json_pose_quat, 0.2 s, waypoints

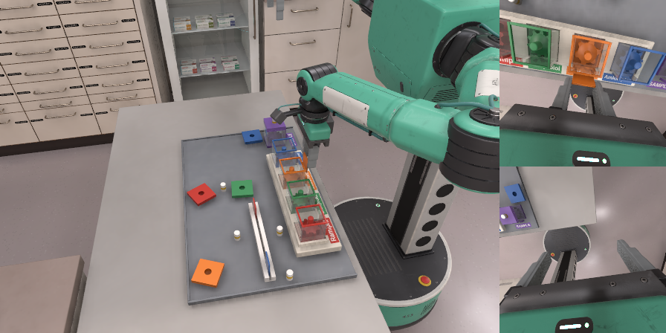R 416 -268 317, 0 0 -100, 0 -100 0, 110. L 445 211 110, 2 0 -100, -3 -100 0, 35. Base. Camera 709 896 716, -12 -74 -66, -98 19 -3
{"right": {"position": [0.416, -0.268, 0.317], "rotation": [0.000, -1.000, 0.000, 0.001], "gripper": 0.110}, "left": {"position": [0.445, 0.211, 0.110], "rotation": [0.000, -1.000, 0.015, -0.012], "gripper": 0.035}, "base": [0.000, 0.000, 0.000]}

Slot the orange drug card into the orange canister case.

{"right": {"rotation": [0.001, -1.000, 0.000, 0.001]}, "left": {"position": [0.447, 0.211, 0.108], "gripper": 0.029}}
